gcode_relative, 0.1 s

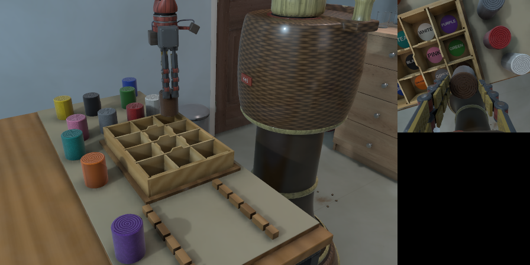R 456 -19 927, 1 0 -100, -13 -99 0, 54. Base. Camera 757 877 1257, -36 -81 -45, -91 41 0

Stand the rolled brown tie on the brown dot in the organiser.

G91 G1 X0.9 Y-0.4 Z-13.6 A0.0 B0.0 C0.0 S49.6
